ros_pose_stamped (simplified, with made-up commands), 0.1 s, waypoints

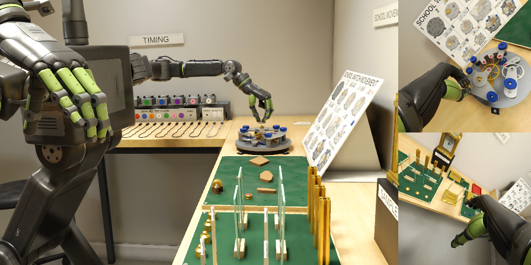R 349 -456 255, 0 0 -100, 100 0 0, 96, tips 15 -12 123, 21 106 124, 4 106 125, -13 107 122, -28 104 102. L 398 538 83, 6 -1 -100, -100 7 -6, 6, tips 16 -37 124, 23 -59 125, 6 -56 124, -10 -43 56, -22 -42 51. Base. Camera 683 -835 344, -36 91 -21, 93 35 -5
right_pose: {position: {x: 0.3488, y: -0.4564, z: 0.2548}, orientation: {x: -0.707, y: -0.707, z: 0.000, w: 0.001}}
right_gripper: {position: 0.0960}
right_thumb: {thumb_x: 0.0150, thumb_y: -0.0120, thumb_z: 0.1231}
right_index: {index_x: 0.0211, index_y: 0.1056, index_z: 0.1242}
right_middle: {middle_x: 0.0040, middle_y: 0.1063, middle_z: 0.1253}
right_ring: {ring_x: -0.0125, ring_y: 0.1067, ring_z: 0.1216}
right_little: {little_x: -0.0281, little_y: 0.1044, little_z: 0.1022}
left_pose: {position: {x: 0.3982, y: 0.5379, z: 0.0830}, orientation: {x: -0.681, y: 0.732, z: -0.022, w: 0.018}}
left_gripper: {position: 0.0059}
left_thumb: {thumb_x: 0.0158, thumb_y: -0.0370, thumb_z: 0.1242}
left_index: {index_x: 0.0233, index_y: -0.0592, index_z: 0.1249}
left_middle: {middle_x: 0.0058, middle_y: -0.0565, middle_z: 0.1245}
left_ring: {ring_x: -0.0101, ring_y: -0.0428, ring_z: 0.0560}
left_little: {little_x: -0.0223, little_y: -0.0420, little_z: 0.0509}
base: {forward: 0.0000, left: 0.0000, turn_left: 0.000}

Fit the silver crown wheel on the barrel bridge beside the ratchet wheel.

right_pose: {position: {x: 0.3491, y: -0.4573, z: 0.2544}, orientation: {x: -0.707, y: -0.707, z: 0.000, w: 0.001}}
left_pose: {position: {x: 0.3982, y: 0.5366, z: 0.0812}, orientation: {x: -0.681, y: 0.732, z: -0.022, w: 0.019}}
left_gripper: {position: 0.0000}
left_thumb: {thumb_x: 0.0149, thumb_y: -0.0430, thumb_z: 0.1222}
left_index: {index_x: 0.0222, index_y: -0.0532, index_z: 0.1229}
left_middle: {middle_x: 0.0058, middle_y: -0.0544, middle_z: 0.1235}
left_ring: {ring_x: -0.0102, ring_y: -0.0432, ring_z: 0.0564}
left_little: {little_x: -0.0216, little_y: -0.0411, little_z: 0.0518}
base: {forward: 0.0001, left: -0.0001, turn_left: -0.001}
